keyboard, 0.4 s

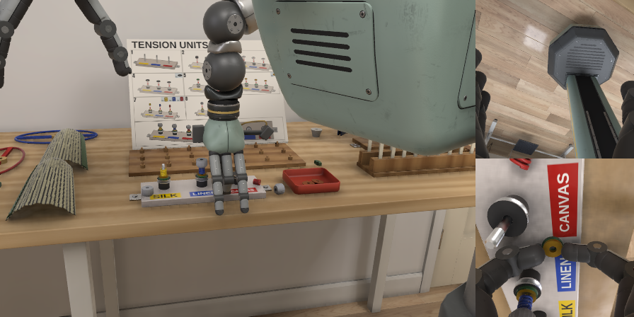R -22 341 769, 0 100 -1, 23 -1 -97, 14, tips 0 -18 129, 23 89 140, 0 13 130, -23 90 139. L -208 74 514, 0 100 0, 81 0 59, 126, tips 0 76 145, 23 -74 147, 0 -74 147, -23 -74 147. Base. Camera 356, 1 34 94, 100 -2 0

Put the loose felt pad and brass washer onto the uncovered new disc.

R> r3 w1 x14 ring 0 -4 1
